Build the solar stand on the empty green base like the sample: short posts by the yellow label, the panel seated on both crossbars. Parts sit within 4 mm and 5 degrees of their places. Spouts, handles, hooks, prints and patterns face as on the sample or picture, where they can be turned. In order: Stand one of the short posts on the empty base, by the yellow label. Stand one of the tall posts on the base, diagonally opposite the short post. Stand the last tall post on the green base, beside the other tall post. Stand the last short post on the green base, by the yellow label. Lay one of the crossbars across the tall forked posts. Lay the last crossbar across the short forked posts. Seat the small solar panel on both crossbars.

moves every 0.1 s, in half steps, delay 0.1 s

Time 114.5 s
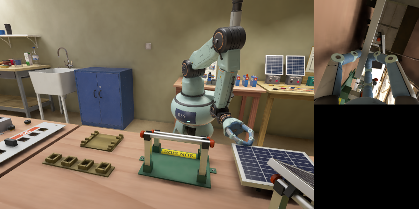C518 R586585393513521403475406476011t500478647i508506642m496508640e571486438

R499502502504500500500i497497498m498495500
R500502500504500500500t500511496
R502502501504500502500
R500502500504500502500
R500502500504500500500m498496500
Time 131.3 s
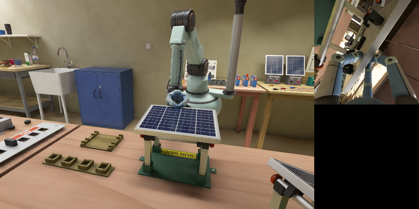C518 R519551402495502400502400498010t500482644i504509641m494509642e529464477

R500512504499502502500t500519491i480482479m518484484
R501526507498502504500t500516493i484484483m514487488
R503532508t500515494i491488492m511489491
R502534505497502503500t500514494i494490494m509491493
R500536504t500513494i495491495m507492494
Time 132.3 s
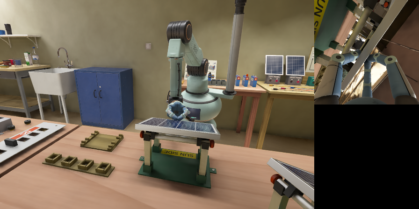C518 R519566403493500400506400500011t500477648i505507641m493507641e524480468

R499522497i498495498m503495498
R499518497t500515493
R501512498
hold
hold
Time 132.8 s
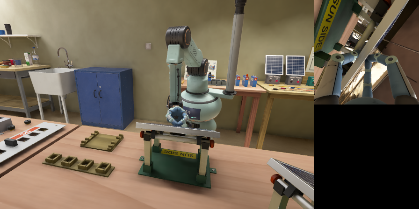C518 R519570403493499400507400501013t500477647i505508641m493508641e522484466

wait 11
R501502498502500501500i497495498m503495498
Rt500511495i501497500m499497500
Rt500500498i511503504m489503503
Rt500492499i520508505m481507505
R498500499t500490500i521508505m481508505
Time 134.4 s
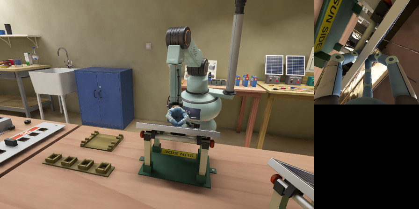C518 R519570403493499400508400500020t500477646i510511643m488511643e523484466

Rt500491501i516505503m485505503
Rt500496500i507502501m494502501
Rt500499500i502500500m498500500
hold
hold
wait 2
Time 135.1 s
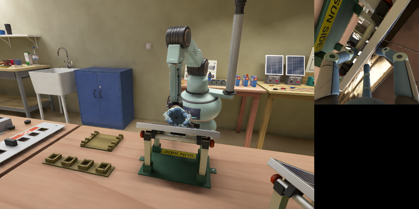C518 R519570403493500400508400500049t500467647i528517646m472517647e523483466

R501500503
R502504510
R500508520
R501514536
R503518552
R504512554503500499500
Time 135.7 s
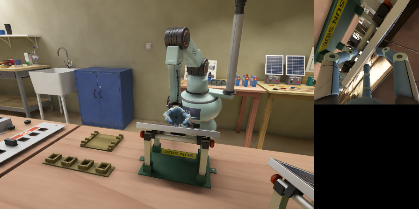C518 R519572409493500400508400500049t500467647i528517646m472517647e519486466

R500496542507500499500t500497500i503502500m497502500
R501468527513500500500t500488500i511506500m489506500
R500442515522500499500
R501420512529500500500t500492500
R503410512533500500500
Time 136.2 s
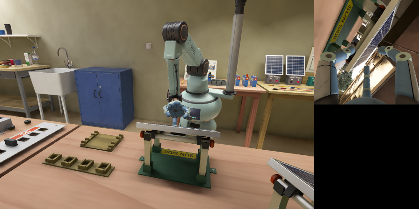C518 R519565417493513401507401486070t500457647i537521647m463521647e524466479

R501408512534500498500
R500414513532500497500
R499430511527500499500
R499454506518500499500
R499476502512500499500
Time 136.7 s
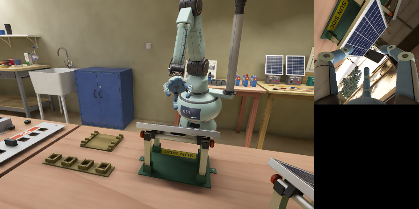C518 R520544421493539408506408461074t500455647i539522646m461522647e545439507

R498492499504500500500
hold
hold
hold
hold
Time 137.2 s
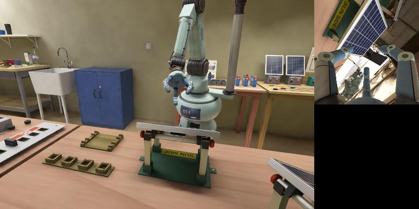C518 R520543421494542409506410458074t500455647i539522646m461522647e546438509

hold
hold
hold
hold
hold
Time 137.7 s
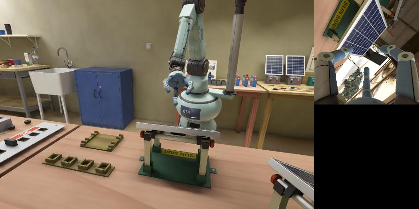C518 R520543421494542409506410458074t500455647i539522646m461522647e546438509

hold
hold
hold
hold
hold
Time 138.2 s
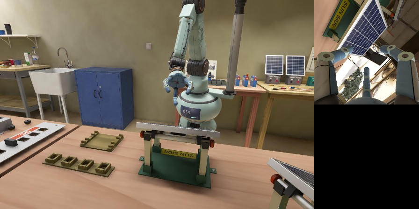C518 R520543421494542409506410458074t500455647i539522646m461522647e546438509

done
